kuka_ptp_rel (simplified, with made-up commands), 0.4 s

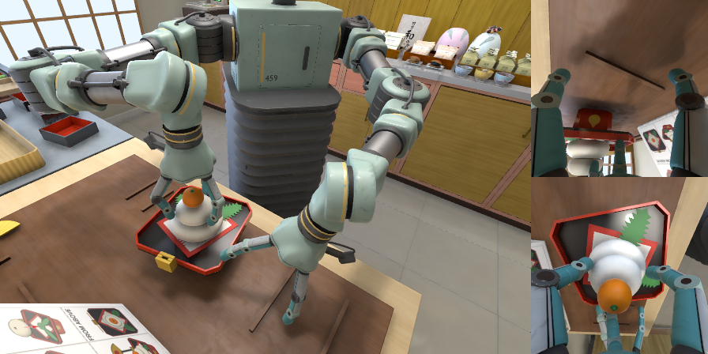R joints 82 55 -76 117 -133 123 92, 437 -271 135, 0 1 -100, -29 96 1, 83, tips 0 -50 146, 33 33 145, -50 12 145. L joints 83 -7 -91 44 -101 87 34, 567 -144 62, -12 -36 -92, 97 17 -19, 142, tips 0 82 147, 71 -41 147, -81 -46 141. Torso joints 329. Base. Camera 825 -236 515, -75 20 -63, 22 97 5

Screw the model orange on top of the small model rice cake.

R: PTP_REL {A1 0.02, A2 -0.35, A3 -0.13, A4 -0.64, A5 -0.08, A6 -0.10, A7 -0.23}
R: GRIP(81.9)
R: SET_thumb({thumb_x 0.0, thumb_y 1.9, thumb_z 0.8})
R: SET_index({index_x 3.4, index_y -6.2, index_z 0.8})
R: SET_middle({middle_x 5.5, middle_y 9.6, middle_z 0.1})
L: PTP_REL {A1 0.04, A2 -0.01, A3 -0.11, A4 0.21, A5 -0.13, A6 -0.06, A7 0.24}
L: GRIP(138.1)
L: SET_middle({middle_x 7.3, middle_y 3.9, middle_z 3.1})
